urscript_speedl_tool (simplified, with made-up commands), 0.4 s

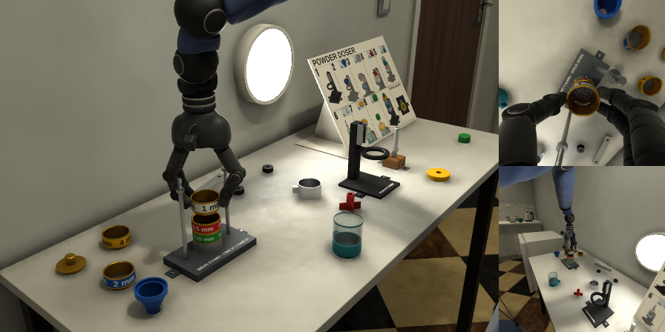R -96 474 917, 1 100 0, -97 0 24, 48, tips 0 -35 176, 15 35 178, -15 36 178. Base. Camera 604, -1 41 91, 100 2 0

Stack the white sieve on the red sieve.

speedl(in_tool([-0.005, 0.003, 0.015, 0.00, 0.00, 0.00]), a=5)
rq_move(199)
set_thumb([0.000, 0.000, 0.000])
set_index([0.000, 0.000, 0.000])
set_middle([0.000, 0.000, 0.000])
set_base([0.000, 0.000, 0.000])
